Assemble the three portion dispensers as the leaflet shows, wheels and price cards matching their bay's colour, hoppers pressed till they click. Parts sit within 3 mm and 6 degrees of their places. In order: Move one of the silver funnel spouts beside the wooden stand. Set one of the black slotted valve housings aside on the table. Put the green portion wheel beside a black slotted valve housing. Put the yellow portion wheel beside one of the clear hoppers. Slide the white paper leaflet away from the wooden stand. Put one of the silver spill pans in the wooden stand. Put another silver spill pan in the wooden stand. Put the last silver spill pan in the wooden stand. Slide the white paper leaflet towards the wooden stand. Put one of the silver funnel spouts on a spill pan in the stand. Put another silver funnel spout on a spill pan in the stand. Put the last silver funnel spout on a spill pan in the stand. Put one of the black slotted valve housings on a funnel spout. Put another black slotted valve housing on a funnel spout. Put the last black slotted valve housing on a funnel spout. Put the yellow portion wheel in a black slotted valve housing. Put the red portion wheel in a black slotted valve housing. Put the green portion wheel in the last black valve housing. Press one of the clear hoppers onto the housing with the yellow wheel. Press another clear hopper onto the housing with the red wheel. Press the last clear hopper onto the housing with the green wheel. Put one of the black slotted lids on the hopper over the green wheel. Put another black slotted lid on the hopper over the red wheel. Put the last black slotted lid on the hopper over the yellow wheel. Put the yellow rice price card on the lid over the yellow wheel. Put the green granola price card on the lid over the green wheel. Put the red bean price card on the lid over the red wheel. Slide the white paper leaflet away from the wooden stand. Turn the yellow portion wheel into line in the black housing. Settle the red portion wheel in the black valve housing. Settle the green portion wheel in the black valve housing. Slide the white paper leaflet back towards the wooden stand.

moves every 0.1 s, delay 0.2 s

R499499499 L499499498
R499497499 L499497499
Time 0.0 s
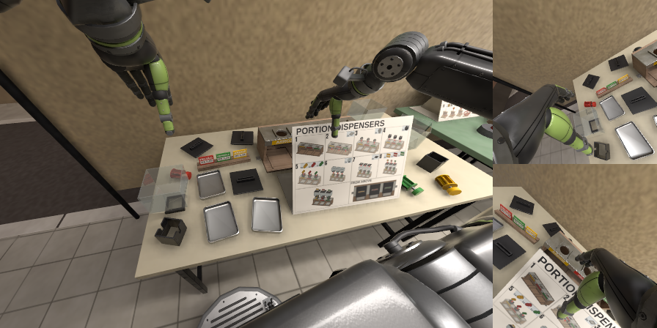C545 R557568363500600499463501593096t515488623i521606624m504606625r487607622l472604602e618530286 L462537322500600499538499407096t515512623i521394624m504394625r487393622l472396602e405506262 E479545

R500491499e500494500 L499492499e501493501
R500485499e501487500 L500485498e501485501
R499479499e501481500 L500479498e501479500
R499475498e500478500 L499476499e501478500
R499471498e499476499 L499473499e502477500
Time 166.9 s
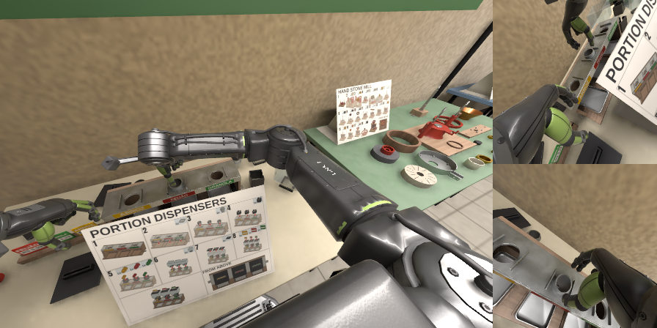C545 R436606342500600501461499592055t515511624i524582625m506582625r490540566l479539560e523562328 L394604294501600500477500403059t515490625i524416625m506416626r490460566l478461560e371556197 E479545

R507498506t500498500i500502500m500502500 L500500509500499500500
R514497514500498500500 L498501519500498500500
R522496524500496500500 L496502533500496500500
R529495531500495501500 L494502543500495501500
R533494535500495501500 L493503549500495501500
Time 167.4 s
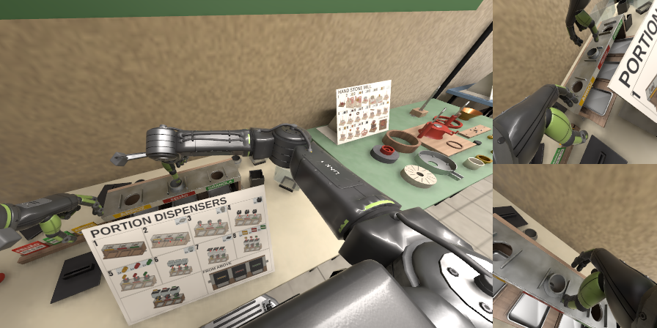C545 R440605346500600501459499591059t515510624i524583625m506583625r490540566l479539560e527562330 L393605300501600499479500402059t515490625i524416625m506416626r490460566l478461560e370557201 E479545

R535493537500494500500e535493506 L492503552501494501500
R536492539500494500500 L492503553501494501500
R536492539500494500500 L492502553501494500500
R536494538500494500500 L491502553501494501500
R536495538500494500500 L491503553501494501500e518501551
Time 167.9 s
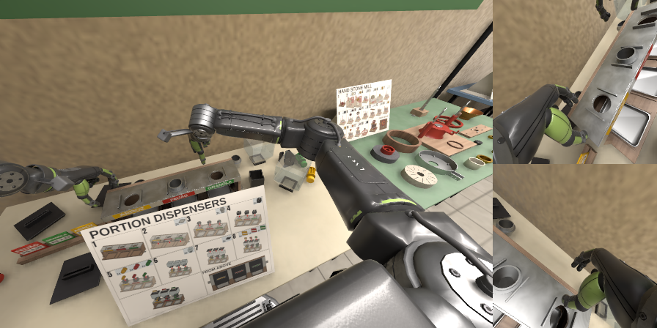C545 R457602367500600500450499587059t515510624i524584625m506584625r490540566l479539560e545560333 L388608327501600499489499401059t515490625i524416625m506416626r490460566l478461560e371563226 E479545

R535500538500494500500 L492503553501493501500
R534506537500494500500 L493504550501494501500
R532518533500493500500 L502515534501495501500
R528529529500493500500 L511525516501496501500
R523536524500494500500 L509530504
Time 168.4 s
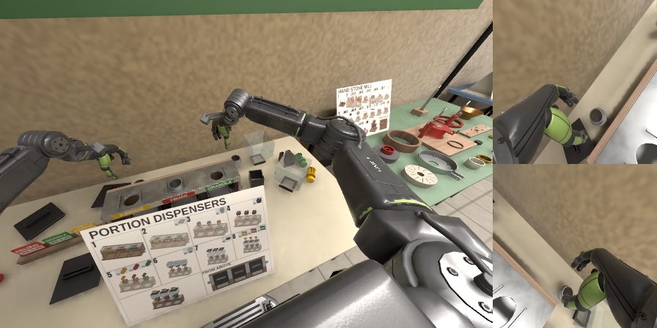C545 R476604387500600499440500580059t515510624i524584625m506584625r490540566l479539560e558561332 L383611355501600499501499400059t515490625i524416625m506416626r490460566l478461560e381565254 E479545

R518536519501495500500 L503526500
R511531512501497500500e496511498 L499519498
R505524505 L500511499
R503516501 L501504499
R502509499
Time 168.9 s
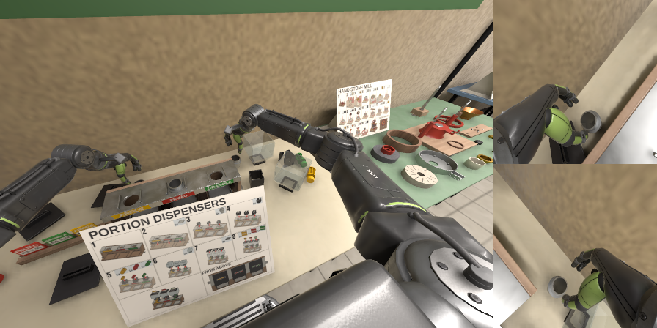C545 R485623399500600499433501574059t515510624i524584625m506584625r490540566l479539560e559569330 L386625358501600500503500400059t515490625i524416625m506416626r490460566l478461560e386571258 E479545

R501503499
R500500499
hold
hold
hold
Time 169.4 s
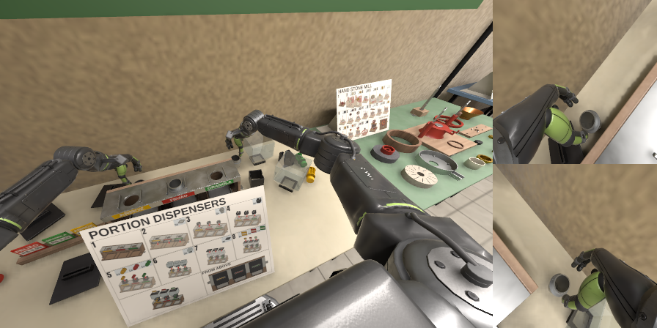C545 R486626399500600499433500574059t515510624i524584625m506584625r490540566l479539560e559571330 L386625358501600500503500400059t515490625i524416625m506416626r490460566l478461560e386572258 E479545

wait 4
R500499498
hold
hold
hold
R500508498500499500500
R500518498501499499500
R500523498
